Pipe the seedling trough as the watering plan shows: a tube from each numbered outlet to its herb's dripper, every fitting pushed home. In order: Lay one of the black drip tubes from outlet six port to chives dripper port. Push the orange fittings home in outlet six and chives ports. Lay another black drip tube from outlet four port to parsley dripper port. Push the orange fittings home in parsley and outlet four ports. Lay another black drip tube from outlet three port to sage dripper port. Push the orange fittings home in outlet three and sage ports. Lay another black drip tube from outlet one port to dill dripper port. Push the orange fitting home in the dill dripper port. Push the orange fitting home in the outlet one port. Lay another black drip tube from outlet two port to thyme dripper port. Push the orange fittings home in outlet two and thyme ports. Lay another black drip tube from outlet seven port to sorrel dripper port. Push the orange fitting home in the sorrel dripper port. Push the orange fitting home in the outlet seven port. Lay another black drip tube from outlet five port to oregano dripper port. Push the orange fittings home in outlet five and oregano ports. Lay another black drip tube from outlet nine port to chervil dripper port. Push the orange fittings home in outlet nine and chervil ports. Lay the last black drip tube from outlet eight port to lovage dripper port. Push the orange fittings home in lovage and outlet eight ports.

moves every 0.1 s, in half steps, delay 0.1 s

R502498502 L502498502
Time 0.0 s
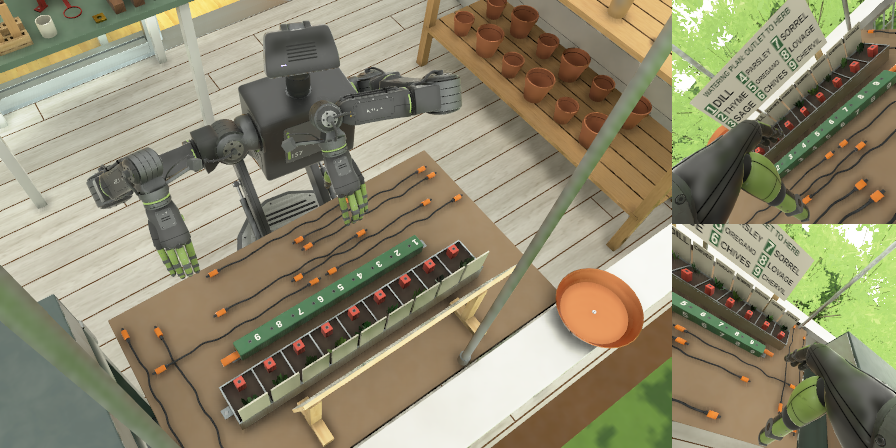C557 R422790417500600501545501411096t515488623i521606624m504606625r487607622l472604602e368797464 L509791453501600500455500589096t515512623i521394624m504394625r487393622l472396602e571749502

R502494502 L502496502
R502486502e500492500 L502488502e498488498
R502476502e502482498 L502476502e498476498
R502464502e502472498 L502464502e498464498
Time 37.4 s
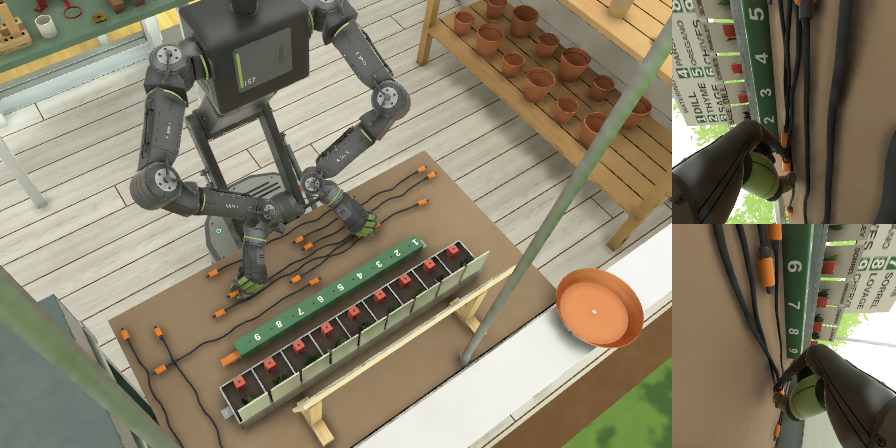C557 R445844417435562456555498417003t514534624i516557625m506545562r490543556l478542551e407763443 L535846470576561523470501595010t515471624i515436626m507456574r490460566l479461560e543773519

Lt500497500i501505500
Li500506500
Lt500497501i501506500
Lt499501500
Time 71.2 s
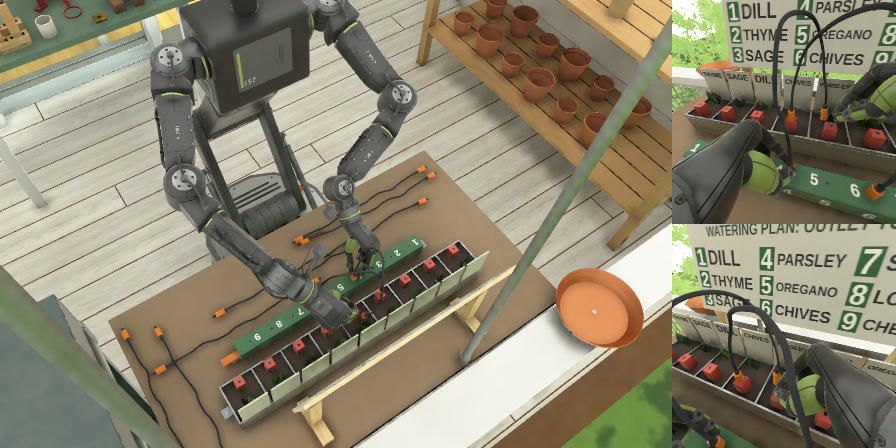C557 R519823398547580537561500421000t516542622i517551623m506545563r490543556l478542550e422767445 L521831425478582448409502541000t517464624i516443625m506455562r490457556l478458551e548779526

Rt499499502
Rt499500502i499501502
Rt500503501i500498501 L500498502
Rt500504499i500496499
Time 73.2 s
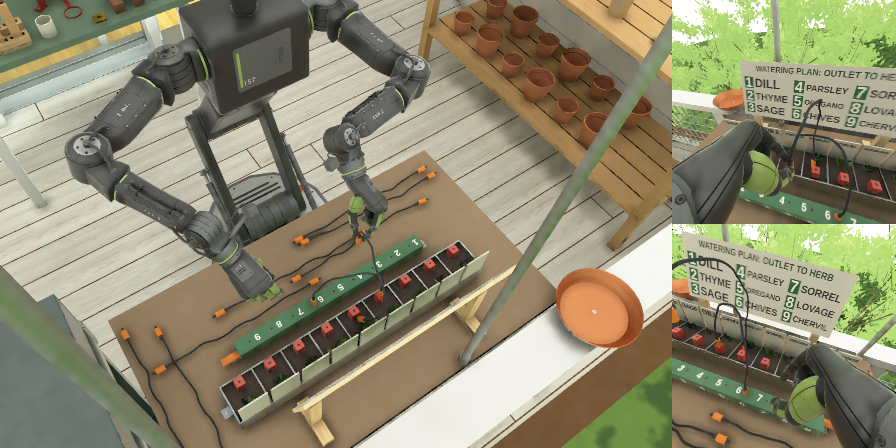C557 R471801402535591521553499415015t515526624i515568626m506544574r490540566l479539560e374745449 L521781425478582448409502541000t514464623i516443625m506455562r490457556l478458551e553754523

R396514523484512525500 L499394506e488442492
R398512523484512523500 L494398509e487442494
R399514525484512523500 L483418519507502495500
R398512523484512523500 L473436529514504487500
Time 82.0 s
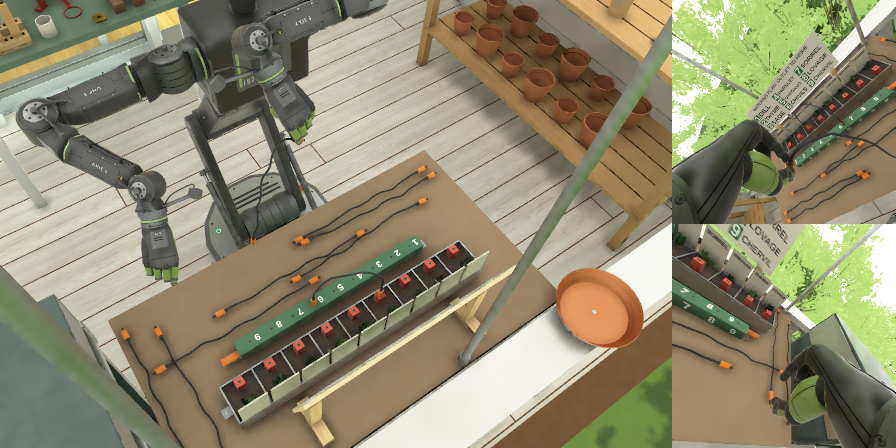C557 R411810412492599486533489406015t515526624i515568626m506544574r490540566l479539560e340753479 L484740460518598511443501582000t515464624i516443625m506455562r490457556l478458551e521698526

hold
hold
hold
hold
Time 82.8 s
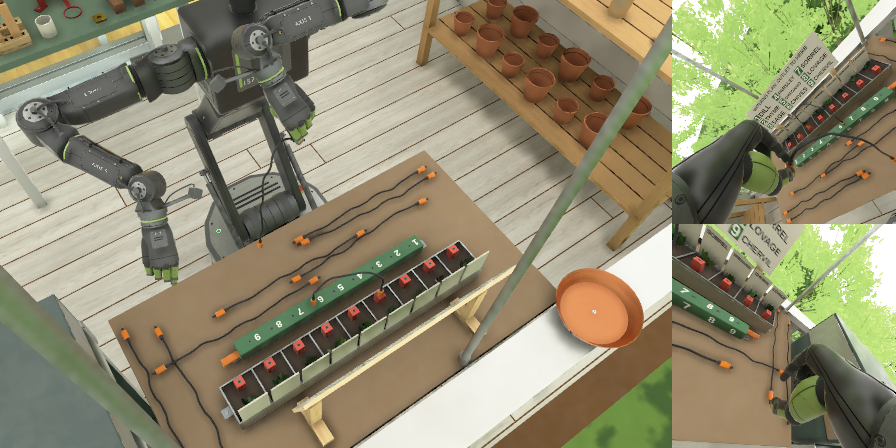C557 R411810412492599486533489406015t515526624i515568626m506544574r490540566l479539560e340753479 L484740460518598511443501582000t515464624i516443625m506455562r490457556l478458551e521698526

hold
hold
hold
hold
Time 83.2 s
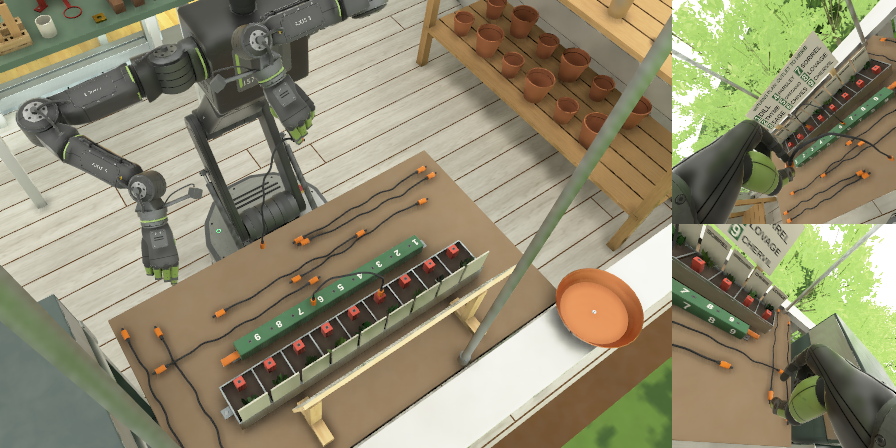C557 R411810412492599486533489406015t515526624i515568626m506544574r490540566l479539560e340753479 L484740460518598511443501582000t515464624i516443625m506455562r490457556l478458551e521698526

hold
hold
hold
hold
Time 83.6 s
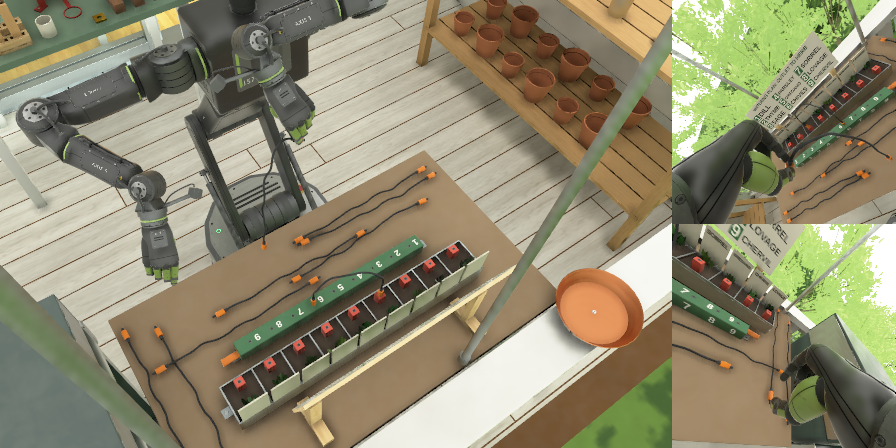C557 R411810412492599486533489406015t515526624i515568626m506544574r490540566l479539560e340753479 L484740460518598511443502582000t515464624i516443625m506455562r490457556l478458551e521698526

hold
hold
hold
hold
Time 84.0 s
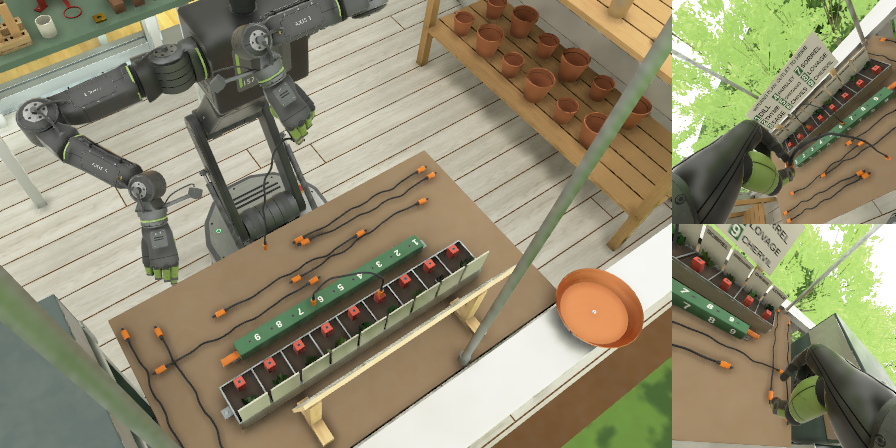C557 R411810412492599486533489406015t515526624i515568626m506544574r490540566l479539560e340753479 L484740460518598511443502582000t515464624i516443625m506455562r490457556l478458551e521698526

hold
hold
hold
hold
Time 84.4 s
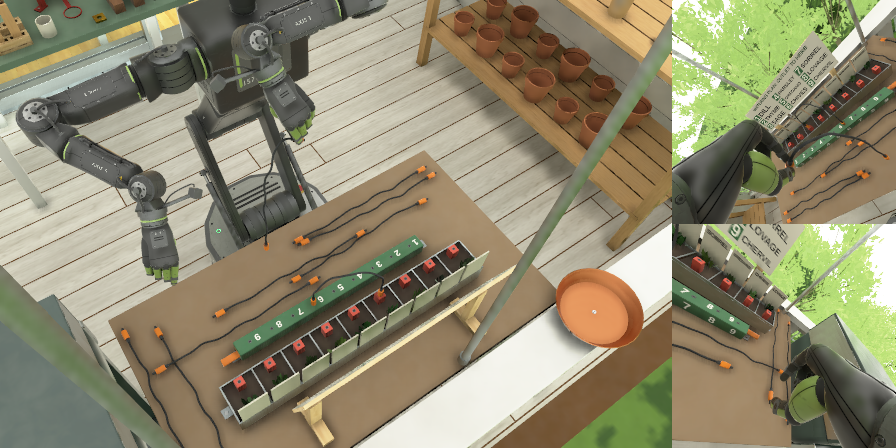C557 R411810412492599486533489406015t515526624i515568626m506544574r490540566l479539560e340753479 L484740460518598511443502582000t515464624i516443625m506455562r490457556l478458551e521698526

hold
hold
hold
hold
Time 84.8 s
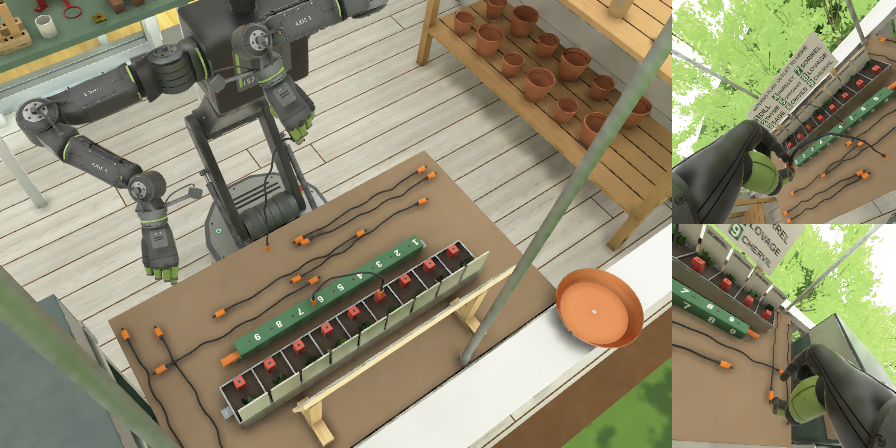C557 R411810412492599486533489406015t515526624i515568626m506544574r490540566l479539560e340753479 L484740460518598511443502582000t515464624i516443625m506455562r490457556l478458551e521698526

hold
hold
hold
Lt505477490
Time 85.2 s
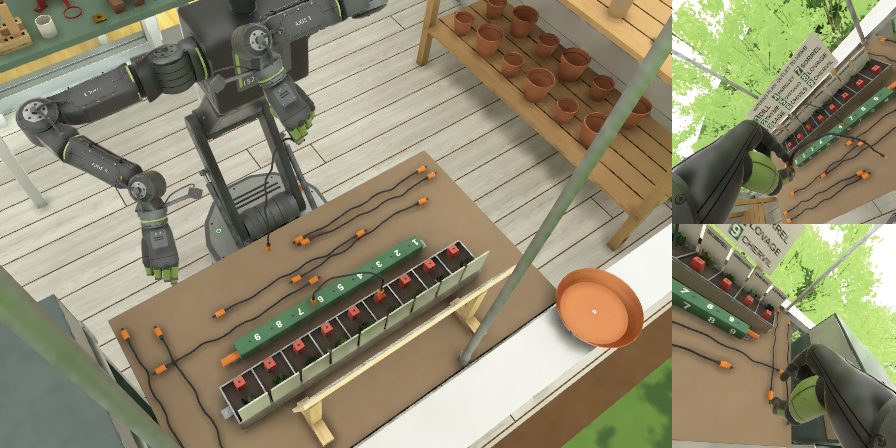C557 R411810412492599486533489406015t515526624i515568626m506544574r490540566l479539560e340753479 L484740460518598511443502582000t515464624i516443625m506455562r490457556l478458551e521698526

hold
hold
hold
Lt502477491
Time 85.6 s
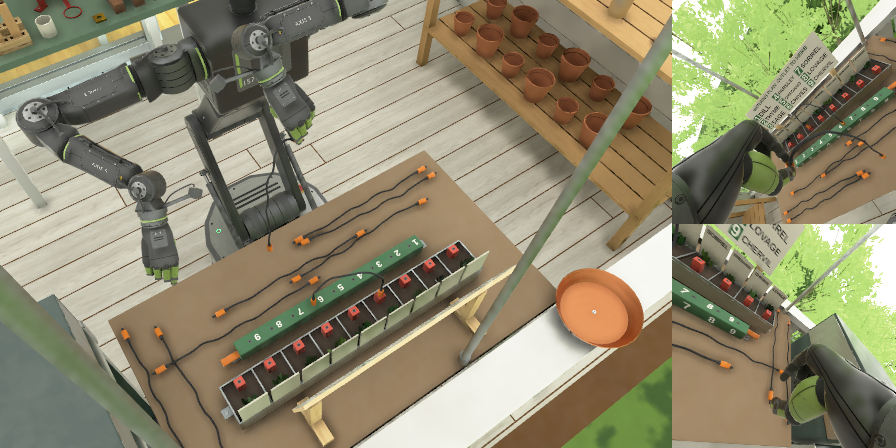C557 R411810412492599486533489406015t515526624i515568626m506544574r490540566l479539560e340753479 L484740460518598511443502582000t517464624i516443625m506455562r490457556l478458551e521698526

hold
hold
hold
hold
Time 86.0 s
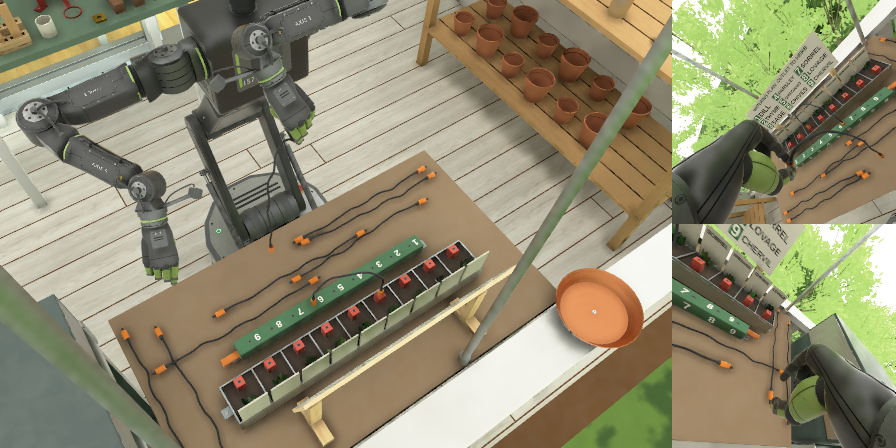C557 R411810412492599486533489406015t515526624i515568626m506544574r490540566l479539560e340753479 L484740460518598511443501582000t517464624i516443625m506455562r490457556l478458551e521698526

hold
hold
hold
hold
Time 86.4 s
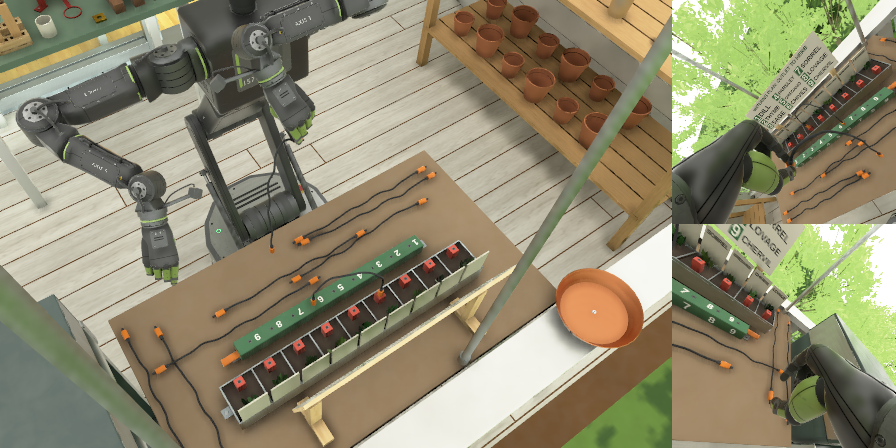C557 R411810412492599486533489406015t515526624i515568626m506544574r490540566l479539560e340753479 L484740460518598511443501582000t517464624i516443625m506455562r490457556l478458551e521698526

Lt501477490
hold
hold
hold
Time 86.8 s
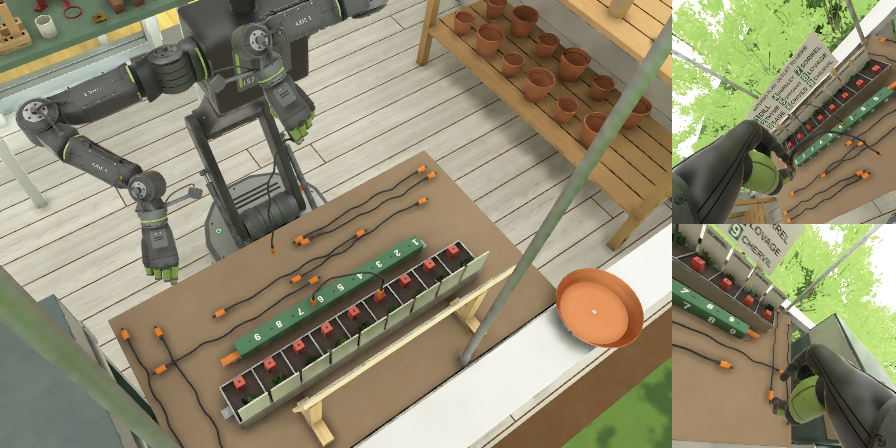C557 R411810412492599486533489406015t515526624i515568626m506544574r490540566l479539560e340753479 L484740460518598511443502582000t517464624i516443625m506455562r490457556l478458551e521698526

L498524511
L495550519
L500562524
L509562529502500498500
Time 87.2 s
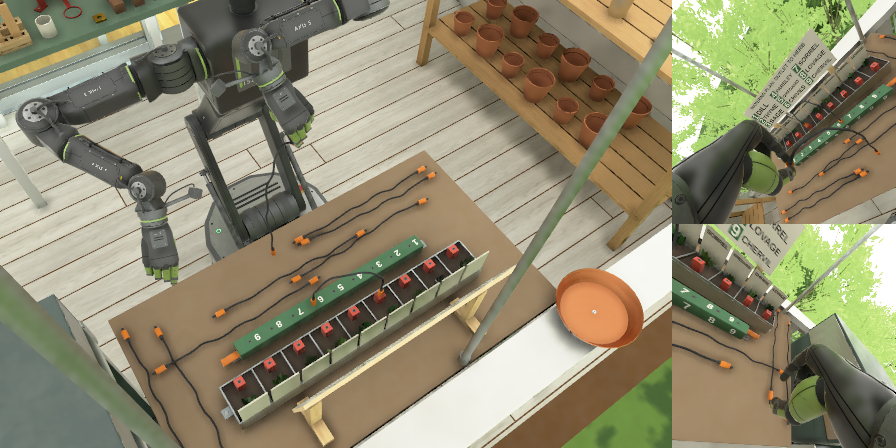C557 R411810412492599486533489406015t515526624i515568626m506544574r490540566l479539560e340753479 L483747462518598511444502583000t517464624i516443625m506455562r490457556l478458551e524701525

L525562534506500491500e514510497
L535562538511500484500e514512497
L544564541513500483500t500478491e521524492
L548566542513500483500
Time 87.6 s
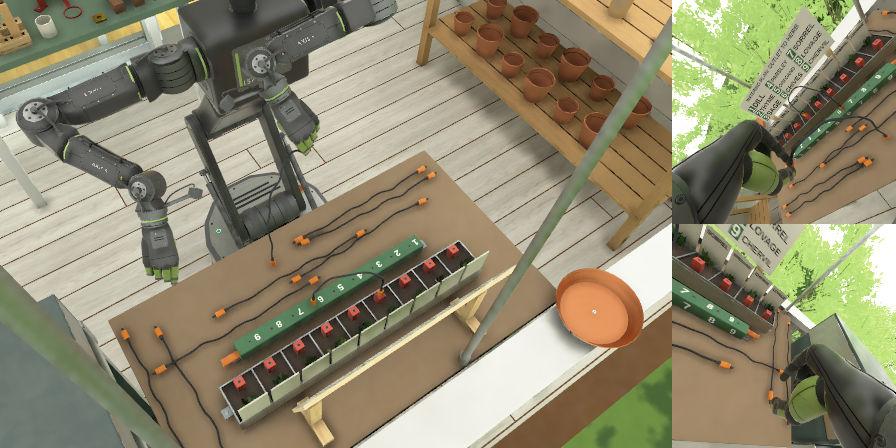C557 R411810412492599486533489406015t515526624i515568626m506544574r490540566l479539560e340753479 L489760468525596515444502583000t517464624i516443625m506455562r490457556l478458551e527703525

L555568543511500484500
L559570544511500482500
L559572544511500482500
L557570544511500484500
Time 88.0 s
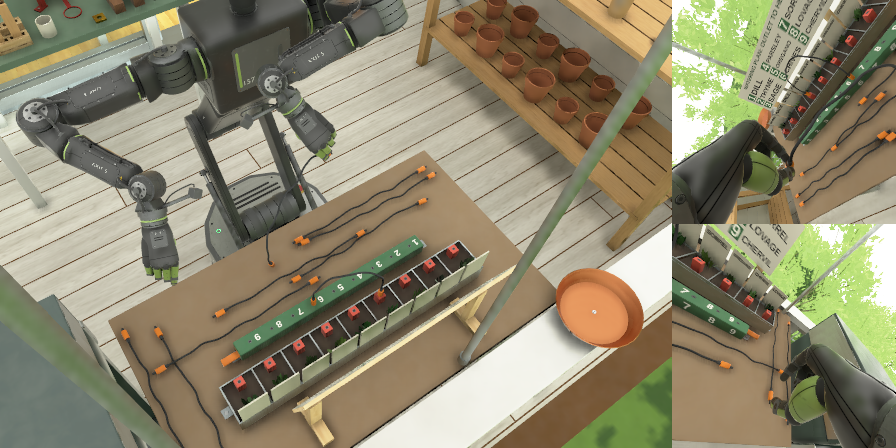C557 R411810412492599486533489406015t515526624i515568626m506544574r490540566l479539560e340753479 L503777479539589524444502583000t515464624i516443625m506455562r490457556l478458551e535710524

L557572544513500483500
L557572544511500484500e513526492
L557574543511500484500e508528488
L555574545511500484500e512540486
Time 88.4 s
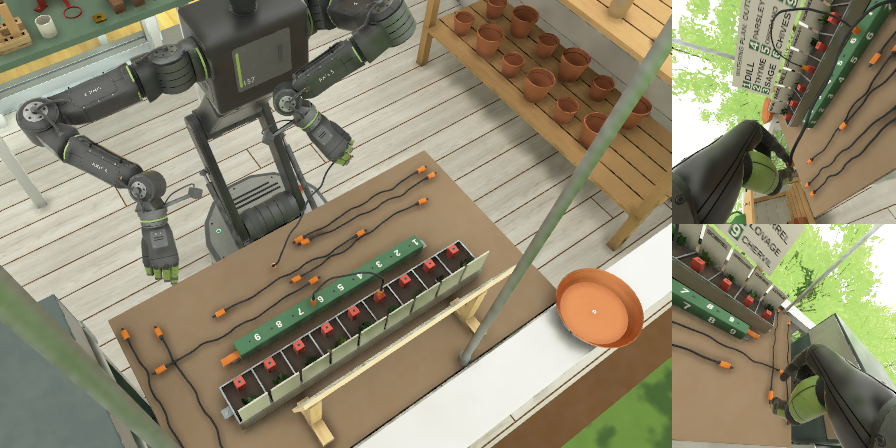C557 R411810412492599486533489406015t515526624i515568626m506544574r490540566l479539560e340753479 L516793488549581532444502583000t515464624i516443625m506455562r490457556l478458551e539716522

L553576545510500486500e520554486
L551578544508500488500
L549582544508500488500
L547582544508500488500
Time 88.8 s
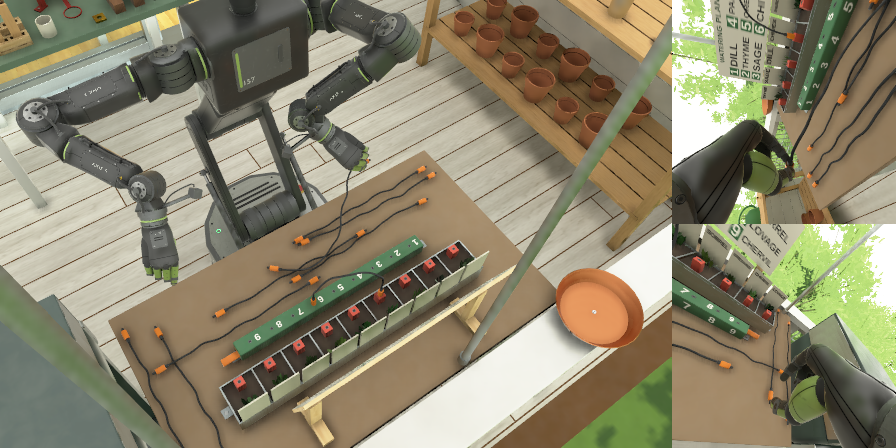C557 R411810412492599486533489406015t515526624i515568626m506544574r490540566l479539560e340753479 L527808496557574537444502583000t515464624i516443625m506455562r490457556l478458551e542725520

L546582542506502489500e519572492
L546582542506502489500e527586501
L547582544508500488500e535602514
L544580543506500489500e540606527
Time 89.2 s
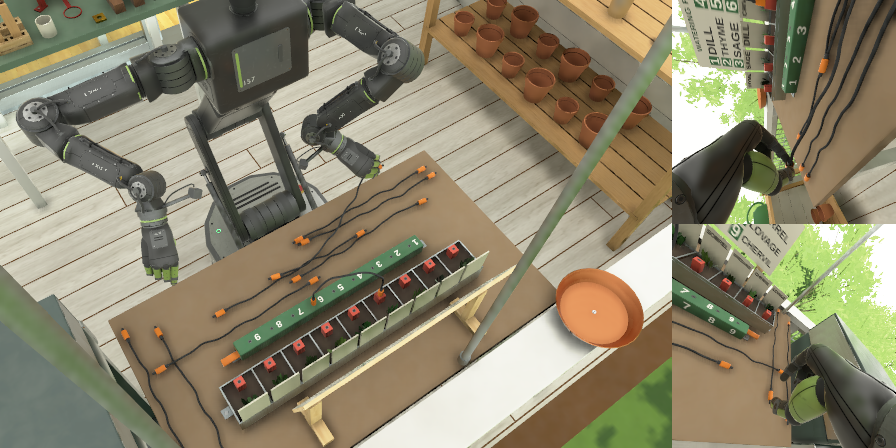C557 R411810412492599486533489406015t515526624i515568626m506544574r490540566l479539560e340753479 L538826504563566540445502583000t515464624i516443625m506455562r490457556l478458551e547740519

L539570536503500493500e537590536
L531556525e526564532
L517530515t503478491e513530518
hold
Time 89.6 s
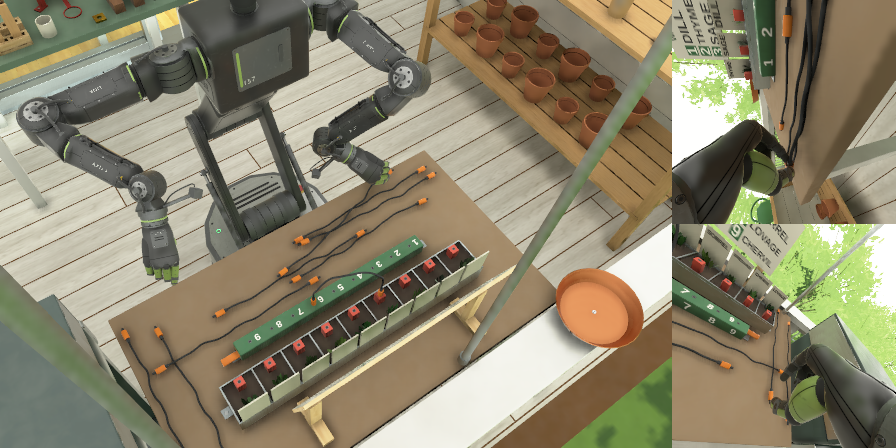C557 R412810412492599486533489406015t515526624i515568626m506544574r490540566l479539560e340753479 L546841511566562543444502583000t515464624i516443625m506455562r490457556l478458551e554760525

L498498502500500500500
hold
R509500506498500502500 L500500502
R544508520494494513500 L500506502
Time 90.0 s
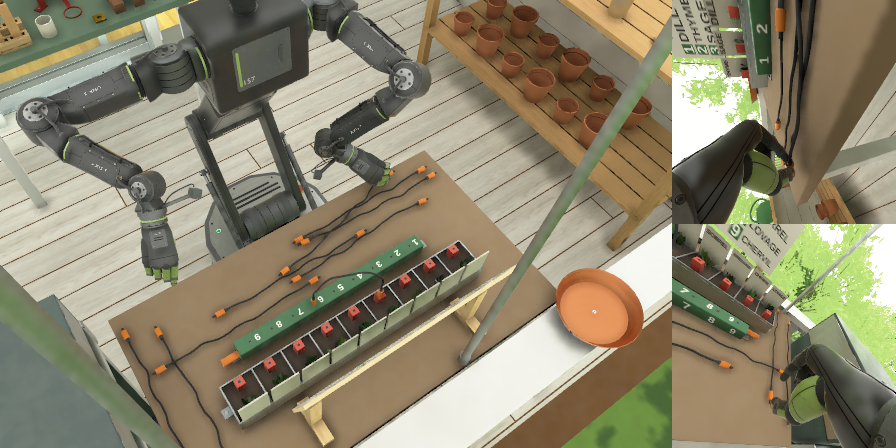C557 R411810412492599486533489406015t515526624i515568626m506544574r490540566l479539560e340753479 L547843512566561543445502583000t515464624i516443625m506455562r490457556l478458551e555761526

R581518534488488525500 L502512502
R601526539485486531500e593478396 L502516502e500506498
R605528540486486533500e620478391 L502514502e496512499
R603526538485486531500e636484400 L500508502
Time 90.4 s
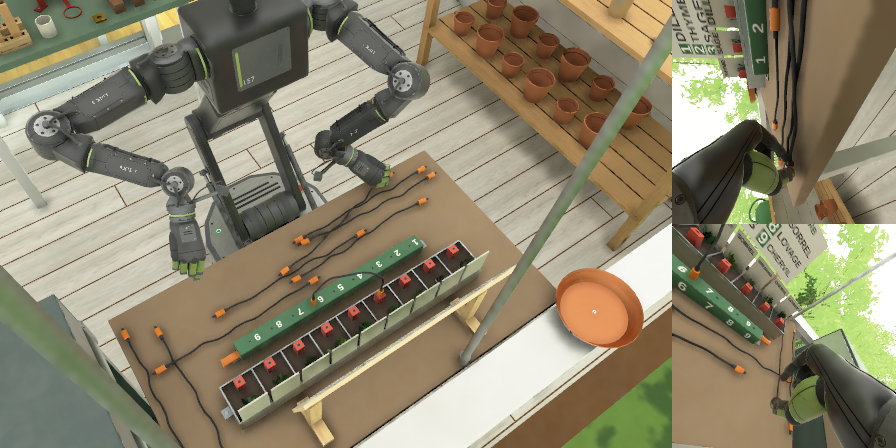C557 R426814417478595478541488410015t515526624i515568626m506544574r490540566l479539560e352750464 L547845512566562543444502583000t515464624i516443625m506455562r490457556l478458551e554762526

R599528543485486531500e649498416
R599528543485486531500e663510434
R601530541486486533500e668518453
R601530541486484533500e666524476
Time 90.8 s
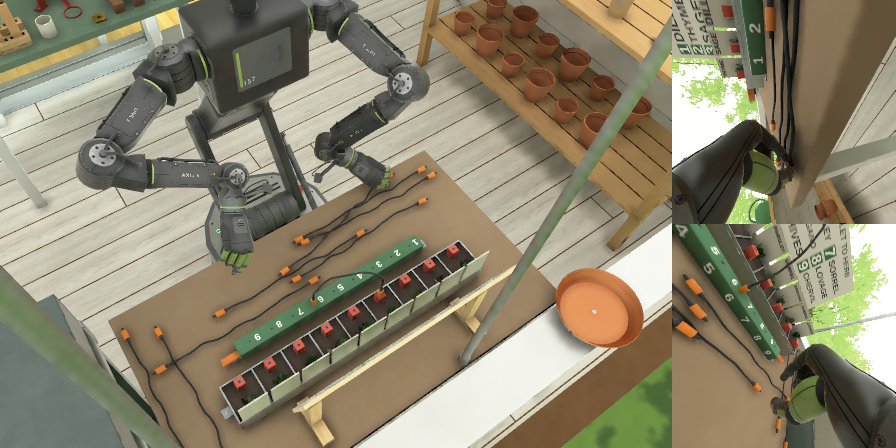C557 R449821426458583462555490417015t515526624i515568626m506544574r490540566l479539560e395750443 L547846512566561543445502583000t514464624i516443625m506455562r490457556l478458551e554763526

R599530543485484531500e658532496
R597532541485484531500e651536513
R588536539487486529500e633536525
R558546526491492518500
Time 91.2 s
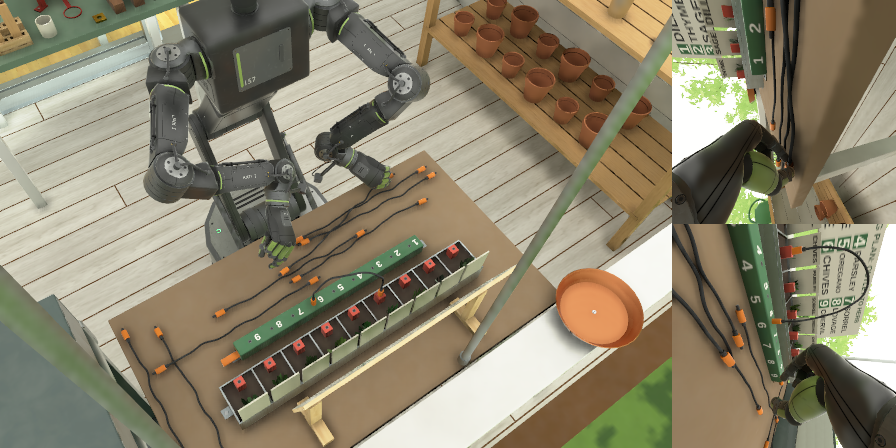C557 R471828434445566449566497425015t515526624i515568626m506544574r490540566l479539560e428757444 L547846512566561543445502583000t514464624i516443625m506455562r490457556l478458551e554763526

R525552512 Lt505477491
R504534501500498500500
R498510500
hold
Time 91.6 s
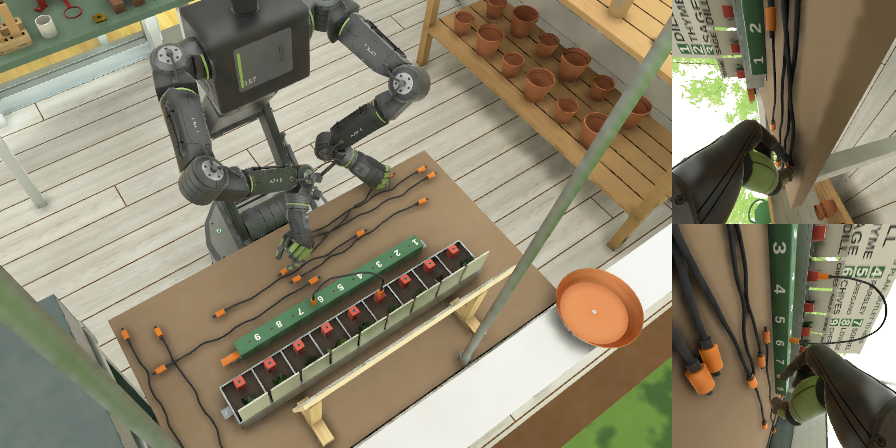C557 R476836436443561446568498426015t515526624i515568626m506544574r490540566l479539560e433763447 L547846512566561543445502583000t515464624i516443625m506455562r490457556l478458551e554763526

hold
hold
hold
R498498500
R498498498
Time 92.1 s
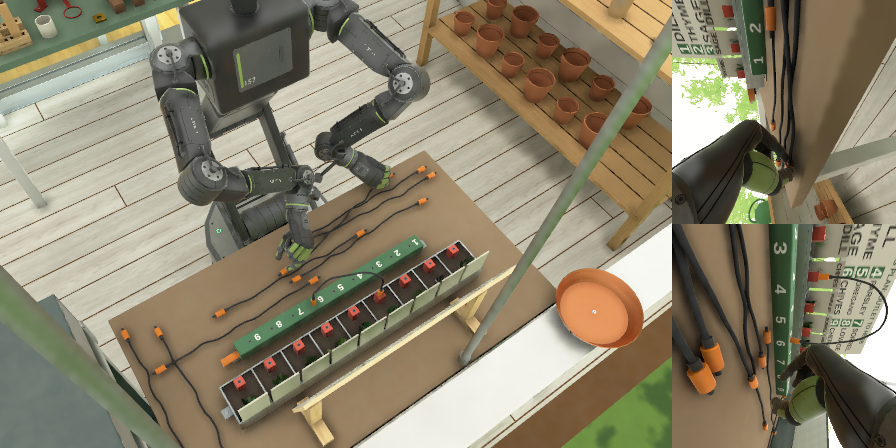C557 R476836436443561446568498427015t515526624i515568626m506544574r490540566l479539560e432763447 L547846512566561543445502583000t515464624i516443625m506455562r490457556l478458551e554763526

hold
hold
hold
R501518508500498500500 Lt502488496i502513495
R503536514 Lt500499500i500501500
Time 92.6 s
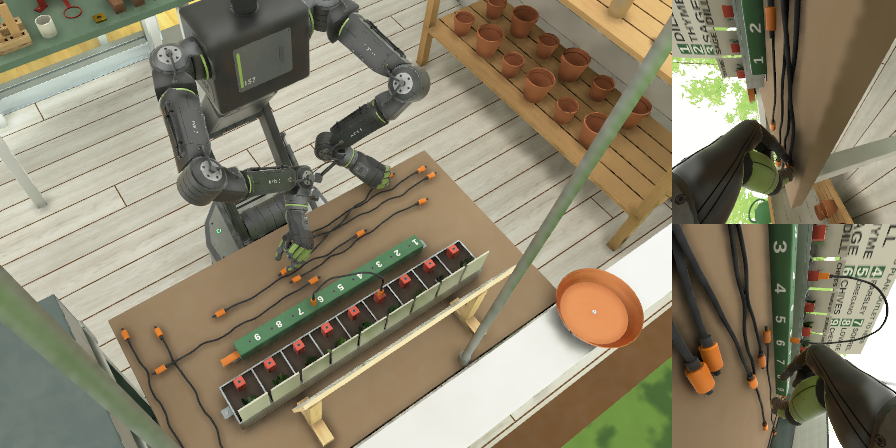C557 R476837436443561445568498427015t515526624i515568626m506544574r490540566l479539560e433764447 L547846512566561543445502583000t515464624i516443625m506455562r490457556l478458551e554763526

R503538514500496500500 Lt500502500i500498500
R500532512e512516508 Lt500504500i499496500
R499522506 Lt501506500i500494500m500500502r500501502l500501501
R501516504 Lt501506500i499494500m500503504r500502506l501503503
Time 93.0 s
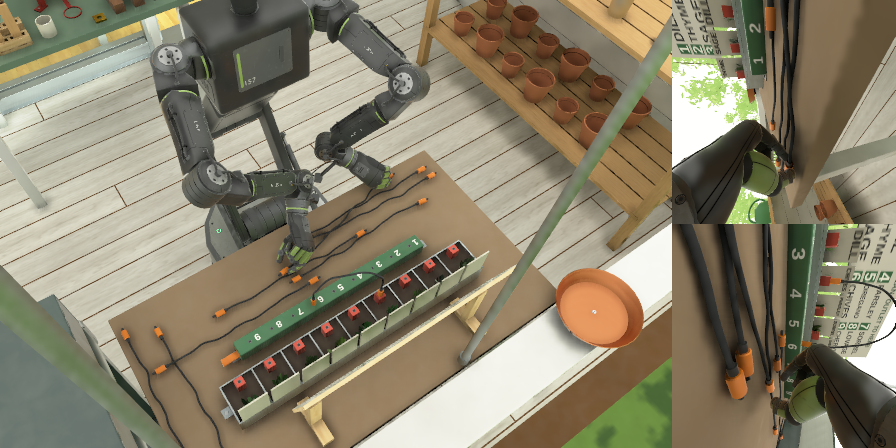C557 R476845438444561444570498428015t515526624i515568626m506544574r490540566l479539560e435769449 L547846512566562543445502583005t514468624i515439625m506455563r490457556l478458551e554764526

R500514502 Lt501503500i500497500m500500505r500501504l501502505
R498512502 Lm500502506r500503504
Lm500500507r500501505l500500502
Ll500500502
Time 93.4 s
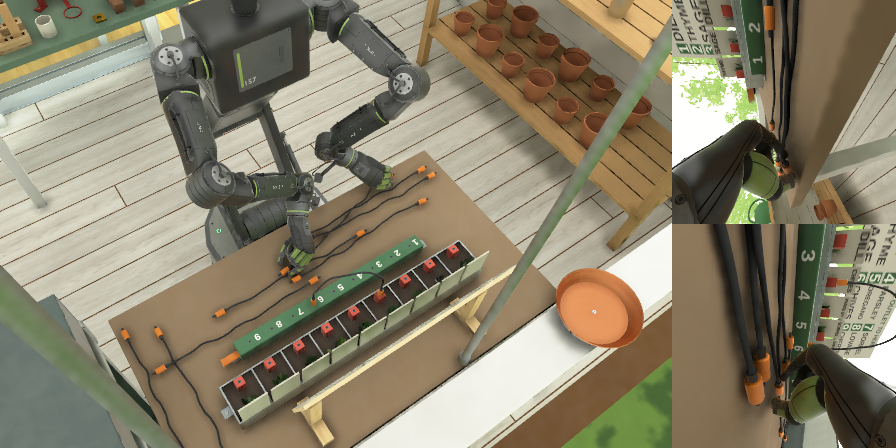C557 R477848438444561444570498428015t515526624i514568626m506544574r490540566l479539560e435770449 L547847512566562543445502583011t515472624i515435626m507457569r490460561l479461556e554764526

R498502500i500499500 Lm500499504
Ri501499500 Lr500500502l500500502
Ri501499499 Ll500500502
hold
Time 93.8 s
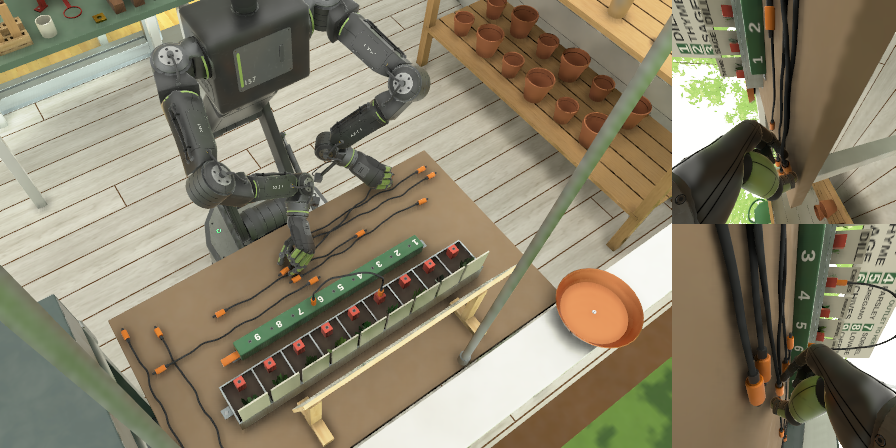C557 R477848438444561444570498428015t515526624i515568626m506544574r490540566l479539560e435770449 L547847512566562543445502583011t515472624i515435626m507457574r490460565l478461558e554764526

L498500500l501500502
Ri501499500
L498498500
hold
L498498500
hold
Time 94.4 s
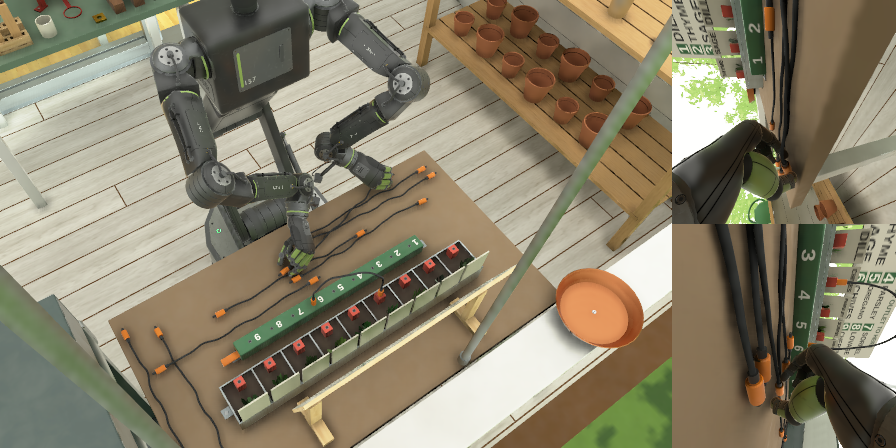C557 R477848438444561444569498428015t515526624i515568625m506544574r490540566l479539560e435770449 L547847512566562543445502583011t515472624i515435626m507457574r490460566l479461560e554764526

hold
R497500505i501499501
hold
R496500503i501498500
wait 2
Rt500505500i500493500 Lt500496500i500505500
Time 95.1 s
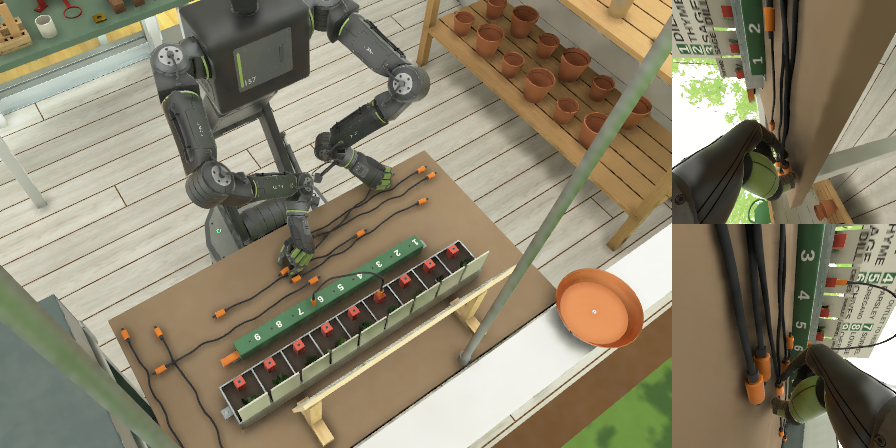C557 R476848438444561444570498428015t515526624i515568626m506544574r490540566l479539560e435770449 L547847512566562543445502583011t515472624i515435626m507457574r490460566l479461560e554764526

Ri500494500
R496502503t500505500i500493500 L498500500i500506500
Rt500504500i501491499 Lt500496500i501506500
Rt500504500i501491499 L498500502i501506500
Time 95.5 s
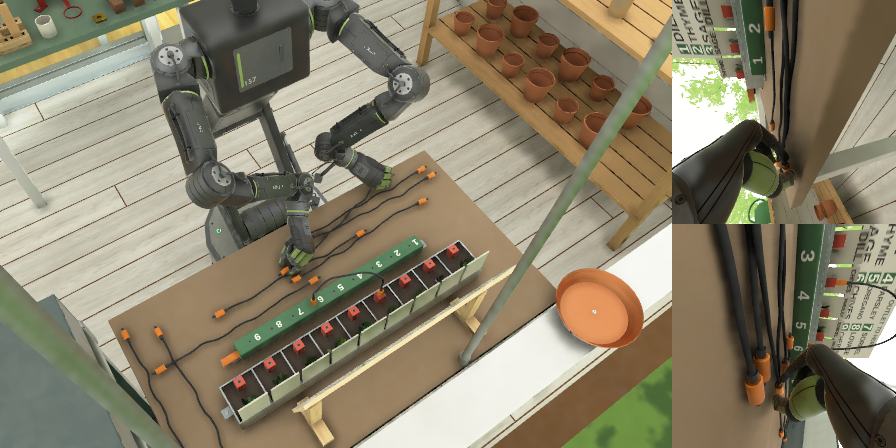C557 R477848438444561444570497428008t515532624i515565627m506544574r490540566l479539560e435770449 L547847512566561543445502583004t515467624i515440626m507456574r490460566l479461560e554764526

Rt500504500i501496499 Lt500497500i501508499
Rt500504500 Li501506499
Rt500504500 Lt501494498i502510496r500499499l500500499
Rt500504500 Lt502487496i503516494m500500497r500500497l500500497
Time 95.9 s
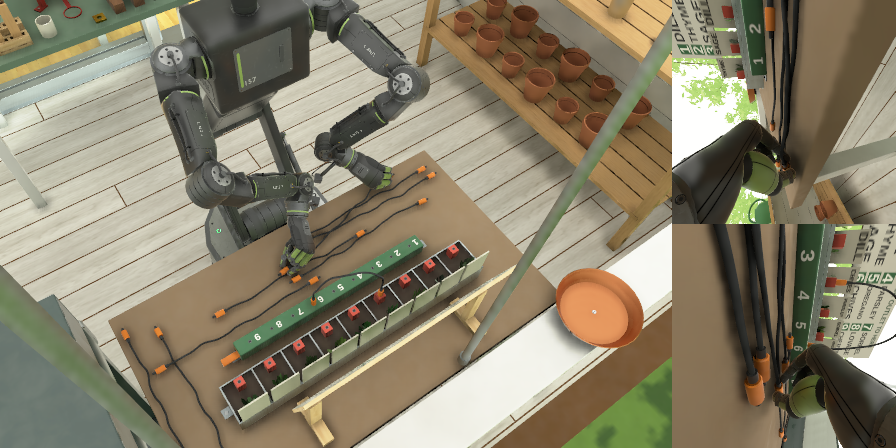C557 R477848438444561444570497428003t515536624i515564626m506544575r490540566l479539560e435770449 L547847512566561543445502583002t515466624i516442627m507456574r490460566l479461560e554764526

Rt500504500 Lt502481493i504520491
Rt500501500i501496499 Li503519492m500500497r500500497l501500497
Rt501507497i502488497m500500499r500500499l500500499 Lt502483494m500500497r500500497l501500498
Rt501514494i503481494m500500497r500500497l500500497 Lt502490496i502513494m500500497r500500497l501500498
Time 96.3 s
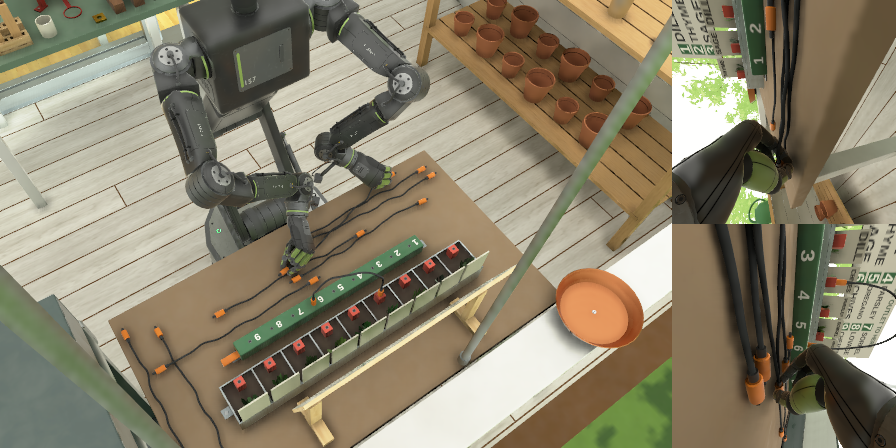C557 R476848438444561444570498428001t515538625i515564626m506544575r490540566l479539560e435770449 L547847512566562543445502583000t514459622i517449624m507456571r491460563l479461556e554764526

Rt502518493i504477492 Lm500500497r500500497l500500498
Rm500500497r500500497 Lt500502502i499499502m500500505r499500505l499500504
R500498500500500500500m500500497r500500497l501501498 L496502501500500500500t500502502
R500498500m500500497r500500497l501501498 Lt500500502i496499502
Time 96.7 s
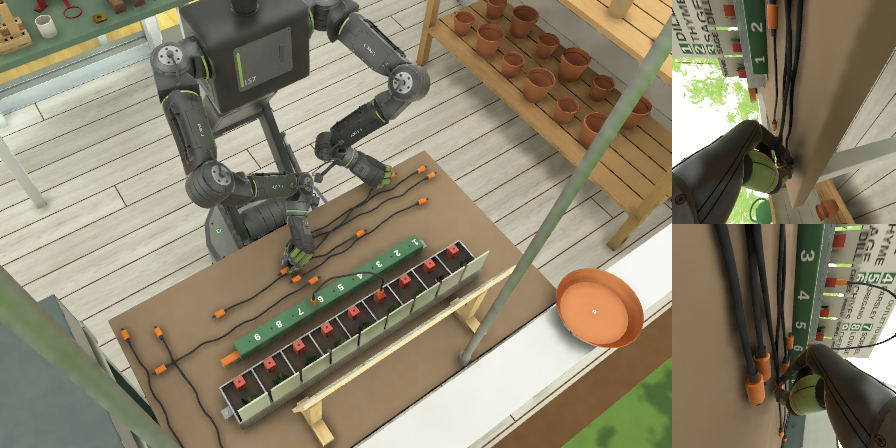C557 R477847438444561444570497428000t515540624i515562626m507544571r490540562l479540557e435770449 L547846512567561543444502583000t515462624i518449626m507457573r490461565l478461558e554764525

Rm500500497r500500497l501501498 L500500502500500500500t500496501
Rm500500497r500500497l500500498 Lt500495500
Lt501492497i501508497m500500499r500499499
Rm500500497r500501497l500500498 Lt501494498i501506498m500500497r500500497l501500498
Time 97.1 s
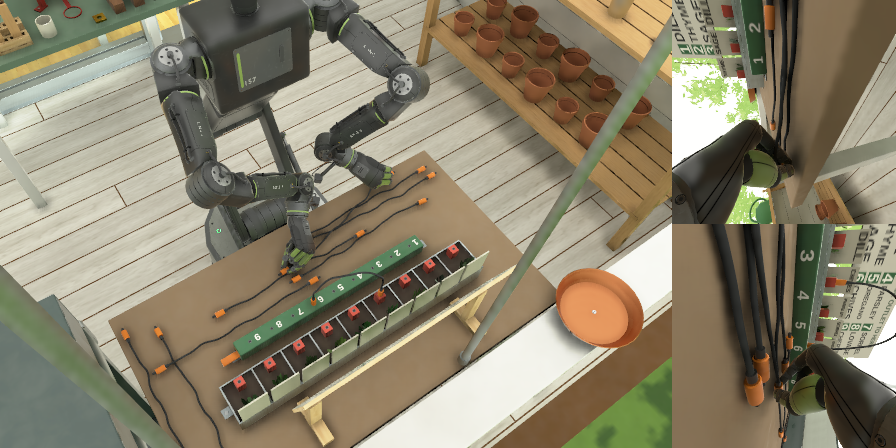C557 R477847438444561444570497428000t515540624i515561626m507544567r490540559l479540554e435770449 L547846512567561543444502583000t514460625i517449625m507456574r490460566l478461559e554764526

R495492505500504500500 Lt502490496i502511496
R491482508500508500500m500500497l500501498 Lt502488496i502510496m500500497r500500497l501499497
R484482515500516500500 Lm500500497r500500497
R478492522500524500500m500501498r499501499 Lm500500497l501500498
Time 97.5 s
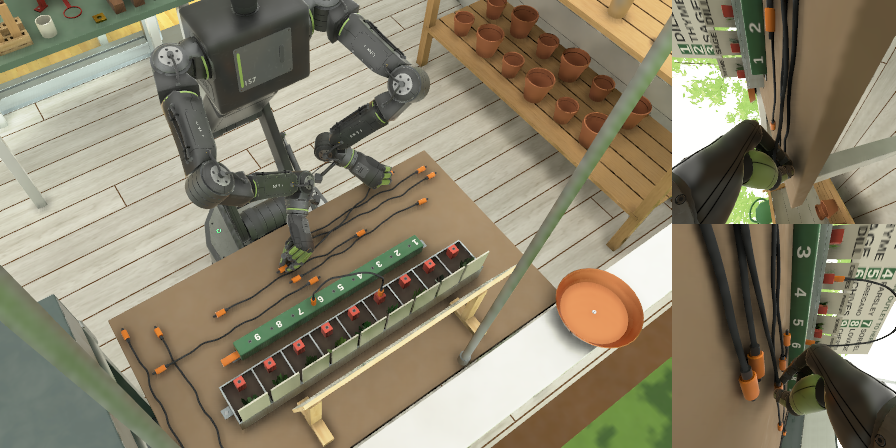C557 R475845440441562448565497424000t515539624i515561626m507544564r491541557l479541552e435770449 L547846512567561543444502583000t514462625i518453624m507456570r490460562l479460556e554764526

R478506522502522502500 Lt501495499i499498501m500500497r500499497l500500498
R486512513500514502500 Li499498501m499500500r500499500l500500499
R493512507500506500500r500502499 Lm500500503r500499502l500500502
Lt502489497i501507498r500500503
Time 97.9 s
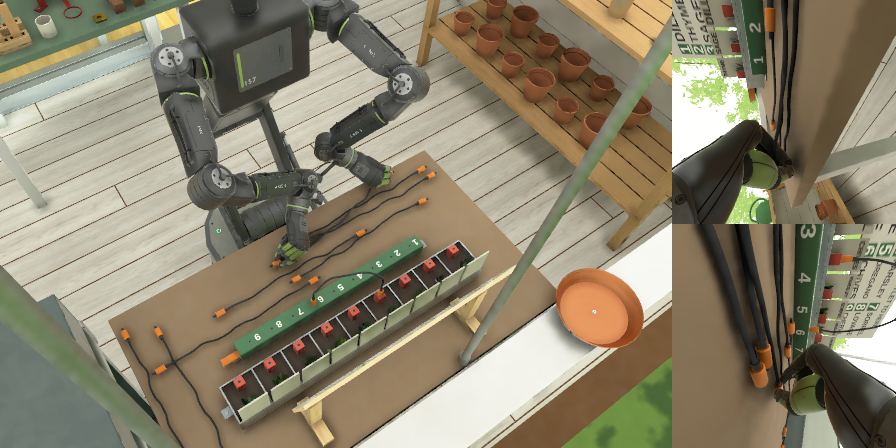C557 R471847443435561455556498417000t515539624i515561626m507545563r490542556l478541552e435774450 L547846512567561543444502583000t514461625i517449625m506456568r490459561l479460555e554764526

Lt502484495i502514495m500500499r500499499l500500499
Lt503483494i503516494m500500497r500500497
Rt501516494i503482494 Lr500500498
Rt500507498i501492498 Lt503488495i502511495m500500499l501500500
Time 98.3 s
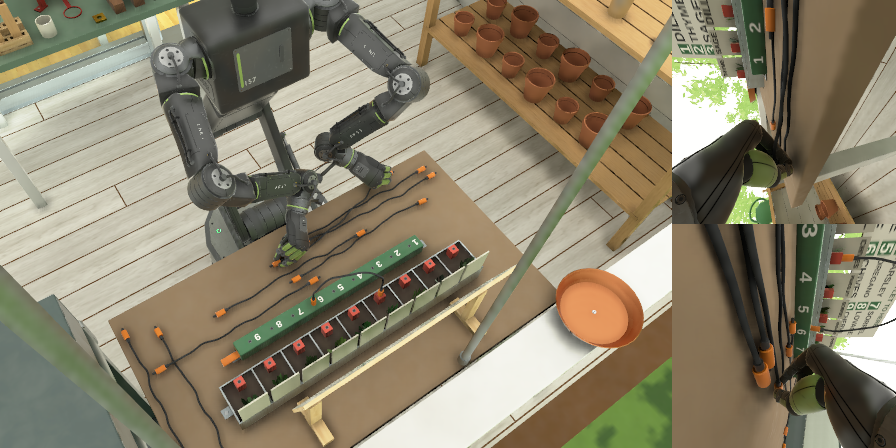C557 R471847443435562456555498417000t515539624i515561626m507545563r490543556l478541551e435774450 L547846512567561543444502583000t513459625i517450625m506456568r490459560l478460555e554764526

Rt500499500i500501500 Lt502500498i500498499m500500503r500500502l501500502
Rt500497500i500502500 Lt502512500i498485501m500500506l500500503
Rt500496500i500504500 Lt501515500i498484500m500500506r500500502l500500503
Rt500489500i500508500m500500502r500499502l500499502 Lm500500502r500500502
